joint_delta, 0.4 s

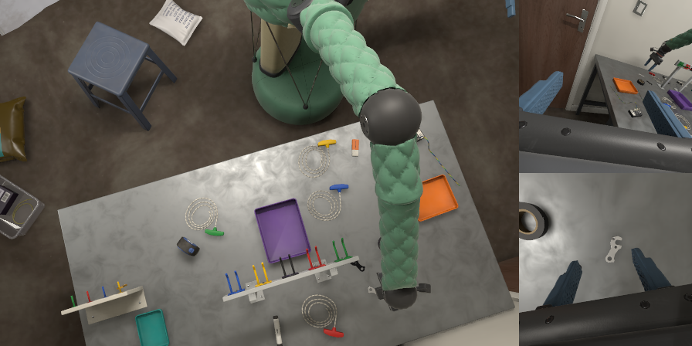R joints -40 147 -32 83 9 42 81, 696 -819 101, 14 3 -99, 74 -67 9, 69. L joints 30 33 -13 138 -113 59 12, 631 95 290, 53 -84 -12, -82 -54 17, 110. Torso joints 560. Base. Camera 293 -910 1410, -9 15 -98, 86 52 0

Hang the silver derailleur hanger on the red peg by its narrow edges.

R422494523427456557697497 L498501501502501499500500 B500500500
